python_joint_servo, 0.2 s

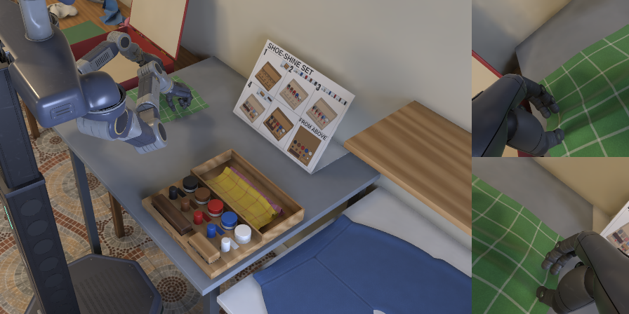R joints -35 46 -32 49 -10 -70 66, 521 188 33, 2 5 -100, 100 0 2, 24, tips 15 28 124, 24 66 126, 6 67 125, -10 41 66, -22 39 60. L joints 60 27 -43 81 32 -65 -16, 529 379 32, 2 -6 -100, -100 -3 -2, 22, tips 15 -28 125, 24 -65 125, 6 -66 125, -10 -41 66, -22 -40 59. Torso joints 664. Base. Camera -294 -1252 1290, 45 59 -67, 82 -58 4
right.servo_j([-0.619, 0.806, -0.550, 0.860, -0.183, -1.217, 1.145])
right.gripper.move(0.024)
right.move_thumb(0.015, 0.028, 0.124)
right.move_index(0.024, 0.066, 0.126)
right.move_middle(0.006, 0.067, 0.125)
right.move_ring(-0.010, 0.041, 0.066)
right.move_little(-0.022, 0.039, 0.060)
left.servo_j([1.053, 0.465, -0.743, 1.421, 0.557, -1.135, -0.287])
left.gripper.move(0.022)
left.move_thumb(0.015, -0.028, 0.125)
left.move_index(0.024, -0.065, 0.125)
left.move_middle(0.006, -0.066, 0.125)
left.move_ring(-0.010, -0.041, 0.066)
left.move_little(-0.022, -0.040, 0.059)
torso.move(0.664)
base.move(0.000, 0.000, 0.000)

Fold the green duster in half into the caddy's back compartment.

right.gripper.move(0.040)
right.move_thumb(0.015, 0.020, 0.124)
right.move_index(0.024, 0.074, 0.126)
right.move_middle(0.006, 0.074, 0.125)
right.move_ring(-0.010, 0.041, 0.065)
right.move_little(-0.021, 0.039, 0.059)
left.gripper.move(0.040)
left.move_thumb(0.015, -0.020, 0.125)
left.move_index(0.024, -0.074, 0.125)
left.move_middle(0.006, -0.074, 0.125)
left.move_ring(-0.010, -0.040, 0.066)
left.move_little(-0.021, -0.039, 0.060)
base.move(0.000, 0.000, 0.001)
